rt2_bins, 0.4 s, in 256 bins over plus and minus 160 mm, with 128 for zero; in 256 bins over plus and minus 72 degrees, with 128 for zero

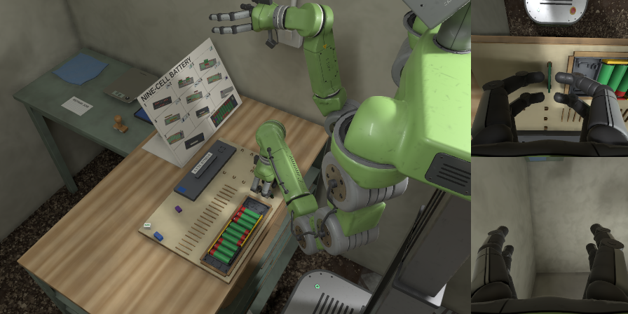R 612 -182 549, 98 0 -18, 0 100 0, 126, tips 18 -74 147, 18 74 147, -18 74 147, -18 -74 147. L 393 -44 45, 0 1 -100, 0 100 1, 14, tips 18 15 131, 18 -15 130, -18 -15 131, -18 15 131. Base. Camera 51 703 1120, 35 -57 -75, -85 -52 0

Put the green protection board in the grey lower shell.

0 128 128 128 128 128 128 0 128 128 128 128 128 128 128 128 128 128 128 128 129 128 116 127 128 128 233 128 125 128 128 131 127 128 130 128 128 126 128 128 128 128
